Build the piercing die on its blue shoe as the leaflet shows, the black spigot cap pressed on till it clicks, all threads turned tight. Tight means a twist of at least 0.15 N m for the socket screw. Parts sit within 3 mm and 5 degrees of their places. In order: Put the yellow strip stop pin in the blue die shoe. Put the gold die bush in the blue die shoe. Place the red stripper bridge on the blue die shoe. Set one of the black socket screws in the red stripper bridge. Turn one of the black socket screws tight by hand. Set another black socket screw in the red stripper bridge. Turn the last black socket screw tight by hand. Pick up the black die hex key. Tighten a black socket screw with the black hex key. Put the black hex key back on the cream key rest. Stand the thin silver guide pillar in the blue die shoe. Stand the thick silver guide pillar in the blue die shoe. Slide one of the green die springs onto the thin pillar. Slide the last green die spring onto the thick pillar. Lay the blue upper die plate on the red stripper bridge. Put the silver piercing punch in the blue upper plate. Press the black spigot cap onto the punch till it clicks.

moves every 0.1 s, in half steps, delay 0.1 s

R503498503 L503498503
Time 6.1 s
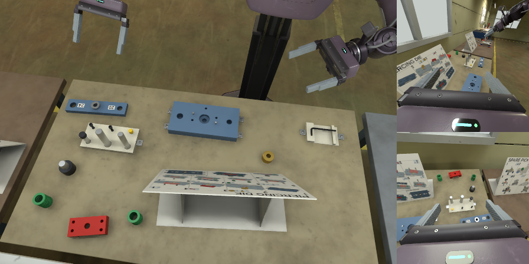C562 R429634387475569433403484519110e458577508 L564637370406524477477501597110e668663431

R503492503 L503494503
R503480500e499482498 L503482500e499482498
R503464500e497464497 L503466500e498464501
R503452503e499456498 L503454503e500456497
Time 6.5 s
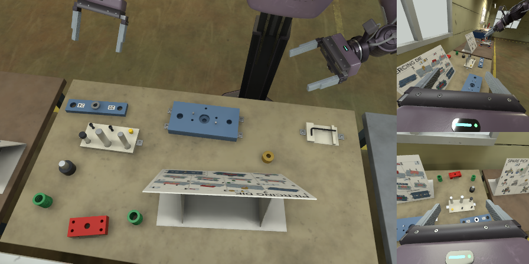C562 R429631387475569432403484519110e458576508 L564634369406524477477501597110e669662430

R503446503e500460500 L503446503e501456489
R504448502e499460498 L504450502e501456492
R503456500e497458497 L504458502e502458499
R501460502e497460497 L501460502e500460500
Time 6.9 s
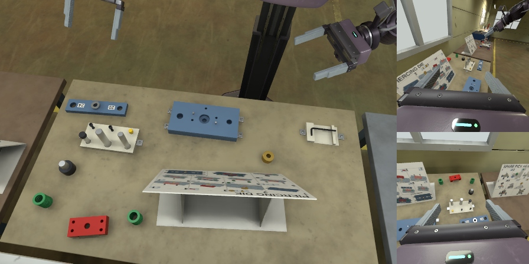C562 R429620387475569432403484519110e458566508 L564623370406524477477501597110e669652429

R503464503e499460498 L501464502e498460504
R503476503e499466498 L503476503e497468513
hold
hold
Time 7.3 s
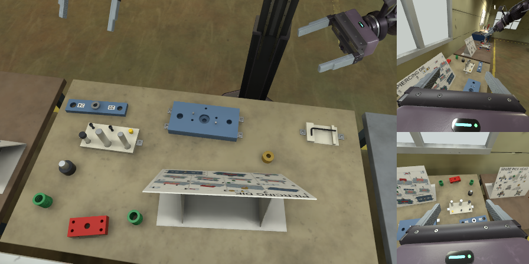C562 R429614387475569433403484519110e458557508 L564617370406524477477501597110e669644431

L503498500
hold
hold
hold
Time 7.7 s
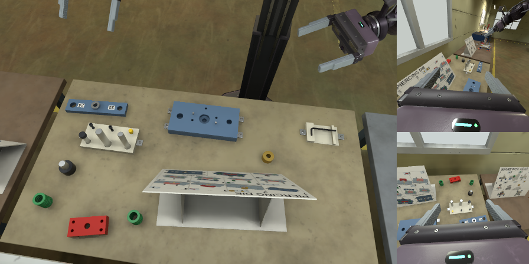C562 R429614387475569433403484519110e458557508 L564617370406524477477501597110e669643431

L501498504
L495498504501502502500
L488498504504502502500
L483498504507502502500
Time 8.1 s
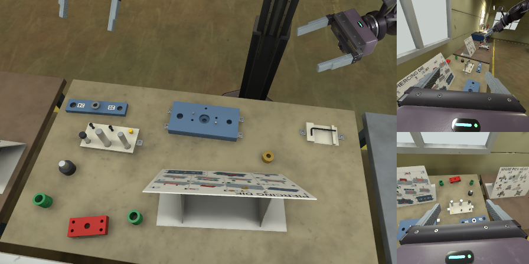C562 R429614387475569433403484519110e458557508 L563617370405524478477500597110e668644430

L475498505510504502500
L469498507511506501500e492498465
L465500511511506501500e494494461
L462502513514506501500e491496458
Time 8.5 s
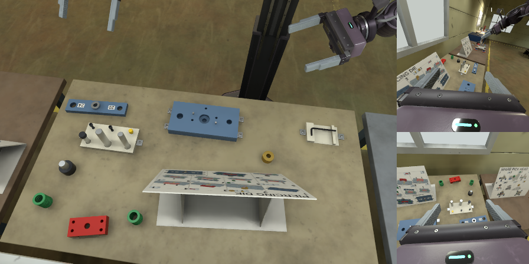C562 R429614387475569433403484519110e458557508 L556616371404524483481492598110e666644424

L457504514516506500500e486494452
L454508517517506496500e485490447
L454514520518506493500e484486446
L451520522516506492500e484482443
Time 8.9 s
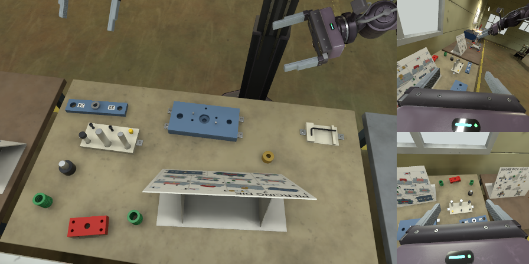C562 R429614387475569433403484519110e458557508 L546618374404528491485480597110e664642414

L452526524517506489500e485478440
L456534523517504486500e485474440
L461540522516502482500e485468440
L468550521516500479500e483464441
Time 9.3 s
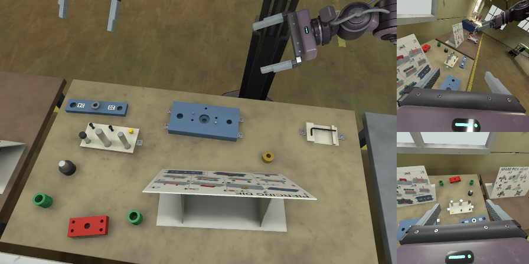C562 R429614387475569433403484519110e458557508 L535625379407538499486469594110e660638402

L474556516514498476500e484460443
L484564508513494474500e486456445
L493568501510490474500e488452448
L505574493507488471500e489450452
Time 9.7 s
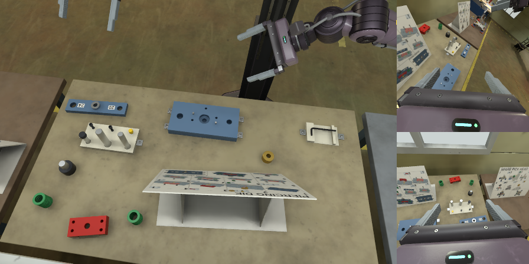C562 R429614387475569433403484519110e458557508 L529639381416554501476462590110e657629389

L514574486504486471500e487448456
L524574475502484470500e493446459
L535574467500480472500e492446465
L541568459498478473500e493446469
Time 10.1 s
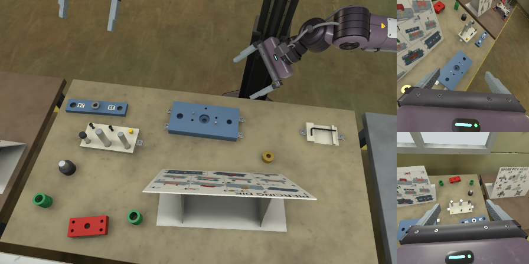C562 R429614387475569433403484519110e458557508 L532656376431572493458467585110e655618379

L549562455495478475500e494448474
L554554449494478477500e495450478
L558548445492478478500e495452481
L560540443492478481500e496454485
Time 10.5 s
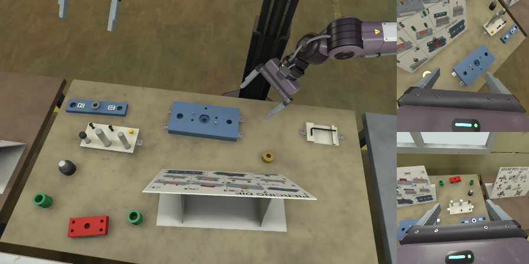C562 R429614387475569433403484519110e458557508 L542669365447583480439480576110e654606374

L559532446492478484500e498460488
L556524452490480485500e497464490
L551520458491484486500e498470491
L544512462494486489500e499474493
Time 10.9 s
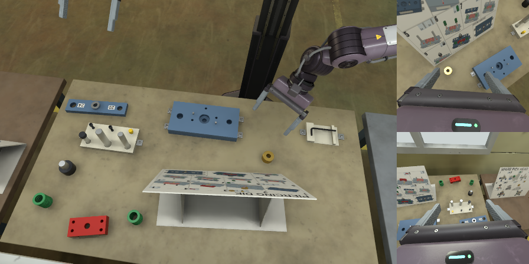C562 R429614387475569433403484519110e458557508 L555676353462587467426493567110e654597371

L537508470494488492500e496478495
L529506479495492494500e497486497
L518504488497494497500e497490497
L511500494e497496500
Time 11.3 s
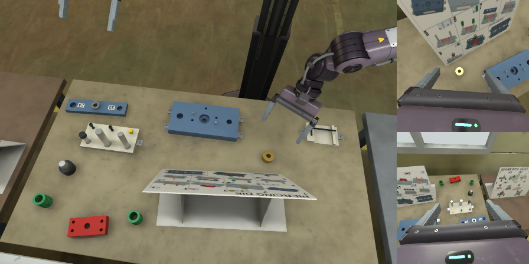C562 R429614387475569433403484519110e459557508 L562679347470587461421499561110e655592371

hold
hold
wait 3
L504498505
hold
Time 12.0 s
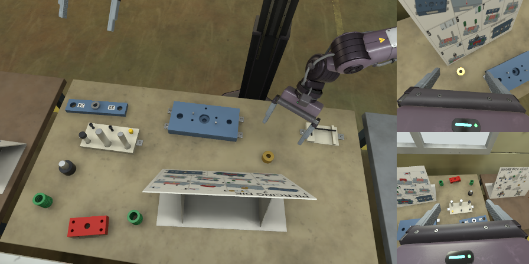C562 R429614387475569433403484519110e459557508 L562679346470587461420500560110e655592371

hold
R504502502 L504502502
R506524498503506497500 L504520502
R508552491506512495460 L503544503500500500460
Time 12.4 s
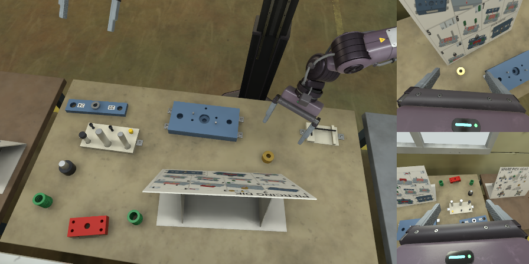C562 R429615387475570433403484520110e458557508 L562679347470587461420500560110e655592371

R510576484508516494460 L504566505
R510592481509516492460 L507582505
R513600481508516491500 L505586503
R515600483506514492500 L503582503
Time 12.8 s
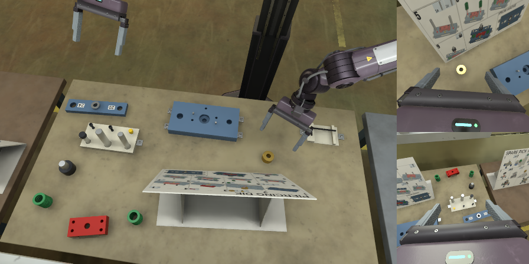C562 R431633383472575441405488530102e451561499 L563695347471587461420500560109e653598371

R515598483506512495460 L501566502e476528499
R515598483505512496466 L500544497
R515600483503512495500 L500522497
R513598481505512493500
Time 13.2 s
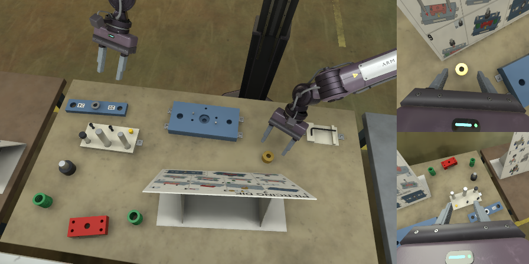C562 R433656378470579447408491539046e443573487 L563708346470587461420500560070e649605371

R515596480505512493500
R515598480505512493500
R513598481505512493500
R512598483505512493500
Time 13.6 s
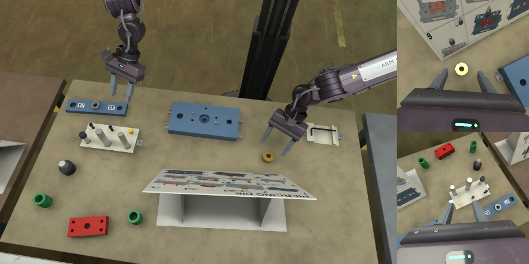C562 R436678373470583453412494547046e441589477 L563708347470587461420500560070e649605371

R509598482504514492500
R507594484505516491500
R504576486505516491500e516556456
R502554490504512492500e513538466
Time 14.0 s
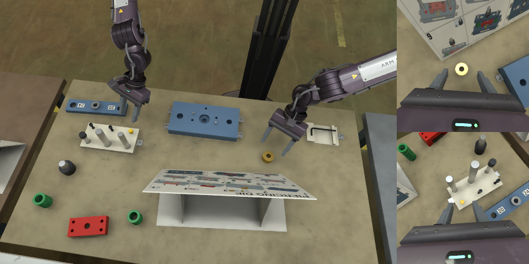C562 R437700369471587460418498557046e443605467 L563708347470587461420500560070e649605371

R502524496e508520481
R503506503500502500500
hold
hold
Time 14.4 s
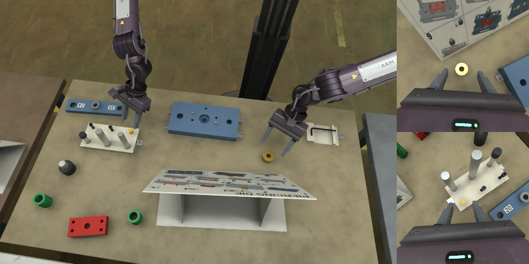C562 R437705368471588462420500560046e444610463 L563708347470587461420500560070e649605371

hold
hold
R503496500
R503494500 L501500502
hold
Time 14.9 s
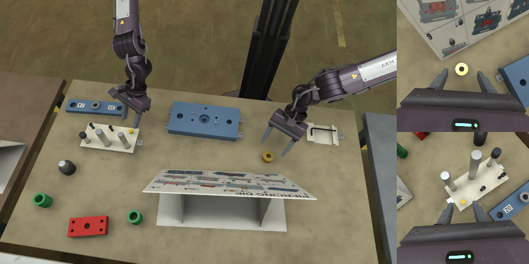C562 R437705368471588462420500560046e444610463 L563708346470587461420500560070e649605371

hold
L503498500
hold
R500506500
R499520496
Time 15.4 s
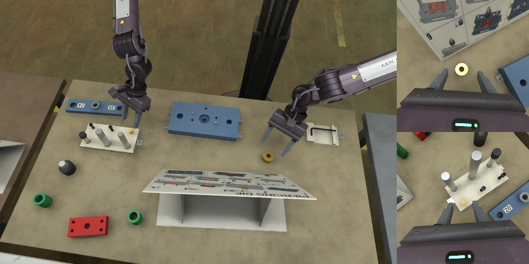C562 R437705368471588462420500560046e444610463 L562708346470587461420500560070e649605371

R498534494500502500500
R496538493
R495536491
R496530493
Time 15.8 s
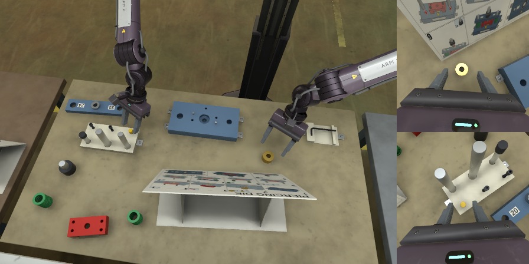C562 R436713366471588463420500561046e446614460 L563708346470587461420500560070e649605371

R499518496
R500506500
hold
hold
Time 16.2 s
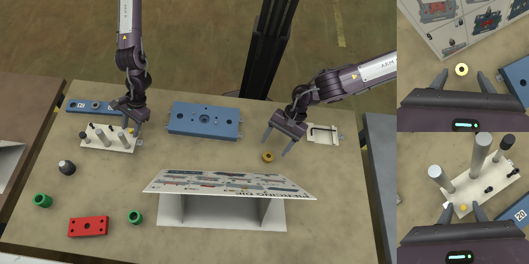C562 R435717365471588463420500561046e448617458 L563708346470587461420500560070e649605371

R503498500499500498460
R503498500500500500460
R501498502500500500460
hold
R503496503500500500469
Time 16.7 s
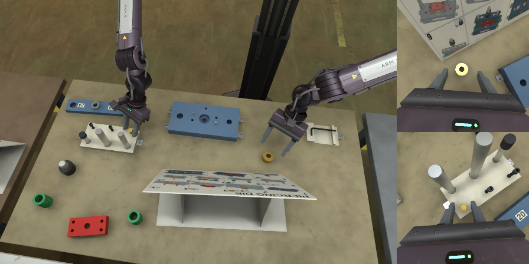C562 R435717365472588463420500561031e448617458 L563708346470587461420500560070e649605371

hold
hold
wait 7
R503482503
R503466503
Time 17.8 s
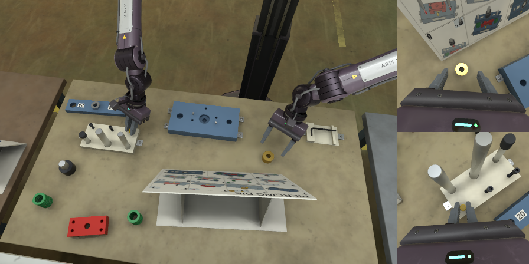C562 R435717365472588463420500561014e448617458 L563708346470587461420500560070e649605371

R504458502
R507456502500496500500
R525452508500488500500
R546450519500482500500
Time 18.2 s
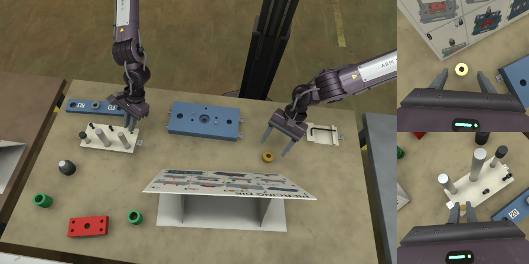C562 R435709365472588462420500560014e446613460 L563708346470587461420500560070e649605371

R571458527500480500500
R589470533500480500500
R597480537500482500500
R598486538500486500500
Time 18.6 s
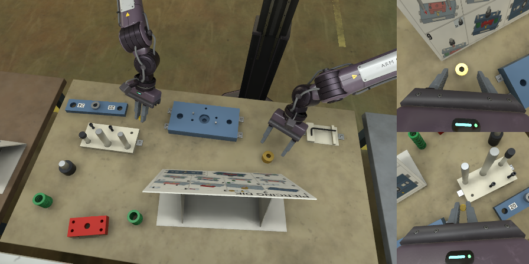C562 R450700370478588458412500547014e443606466 L562708346470587461420500560070e649605371

R600490537500486500500
R600494537500486500500
R600496537500486500500
R601498539500486500500
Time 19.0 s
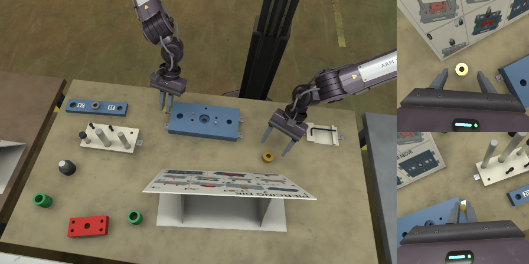C562 R471698378483588456407500537014e443606469 L563708346470587461420500560070e649605371

R600500537500486500500
R598506538500484500500
R593516535500482500500
R582526531500480500500
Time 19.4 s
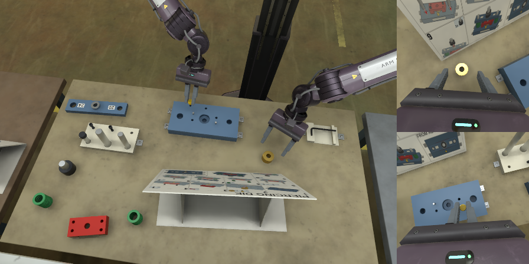C562 R493698387488588455404500526014e445610468 L563708346470587461420500560070e649605371

R553536521500482500500
R523538509500486500500
R508526504499492498500
hold
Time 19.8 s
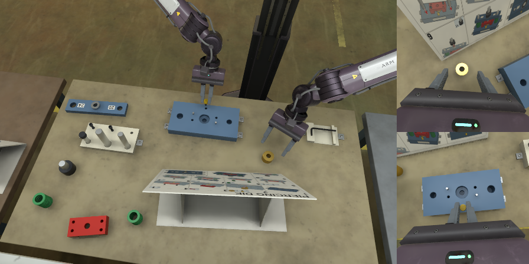C562 R505706391493588454401500514014e447616467 L563708346470587461420500560070e649605371

hold
hold
R503504503
R503512503501500502500
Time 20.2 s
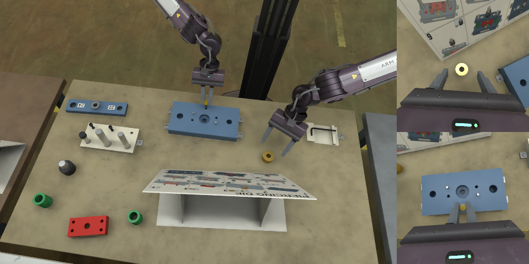C562 R505707391494588453401501513014e447616467 L563708346470587461420500560070e649605371

R501514502
R501514502
R501514502
R501516502
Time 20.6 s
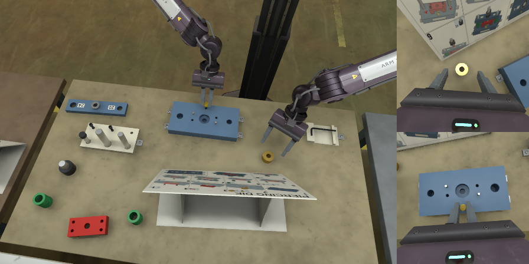C562 R506710391494589454401500513014e448618467 L563708346470587461420500560070e649605371

R503520503
R503520503
R501512504
hold
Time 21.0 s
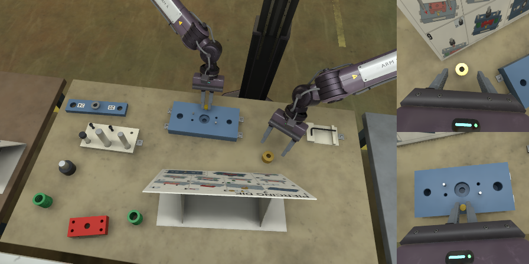C562 R505715391494588454401500513014e449620466 L563708346470587461420500560070e649605371

hold
R503500503500500500528
hold
hold
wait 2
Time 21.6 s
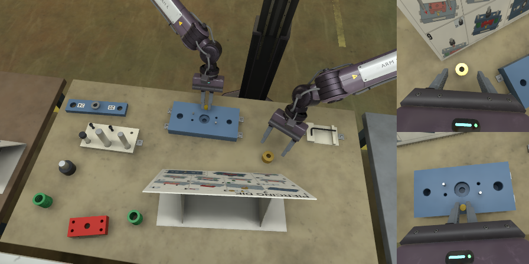C562 R505715391494588453401500513017e449620466 L563708346470587461420500560070e649605371

hold
R500498500
hold
hold
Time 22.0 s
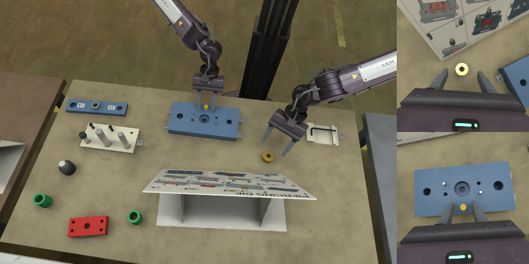C562 R506715391494588454401500513042e449620466 L563708346470587461420500560070e649605371

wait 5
R502486509 L499514496
R503472516 L497530490
R502468519 L496536488499500498500
R504474517 L493536488
